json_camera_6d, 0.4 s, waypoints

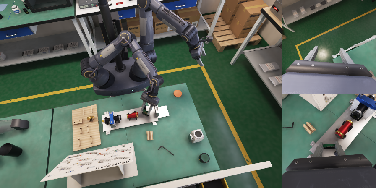R 31 110 1053, -27 83 49, -82 -46 33, 39. L 393 -220 1013, 58 50 64, -32 87 -38, 74. Base. Camera 1049, -6 -49 -87
{"right": {"position": [0.031, 0.110, 1.053], "rotation": [-0.495, 0.311, -0.811, -0.824, -0.463, 0.326], "gripper": 0.039}, "left": {"position": [0.393, -0.220, 1.013], "rotation": [0.747, -0.014, -0.664, -0.322, 0.867, -0.380], "gripper": 0.074}, "base": [0.000, 0.000, 0.000]}

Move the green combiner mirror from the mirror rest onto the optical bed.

{"right": {"position": [0.031, 0.115, 1.061], "rotation": [-0.495, 0.321, -0.807, -0.826, -0.463, 0.322], "gripper": 0.000}, "left": {"position": [0.393, -0.220, 1.013], "rotation": [0.747, -0.014, -0.665, -0.322, 0.868, -0.379], "gripper": 0.074}, "base": [0.000, 0.000, -0.001]}
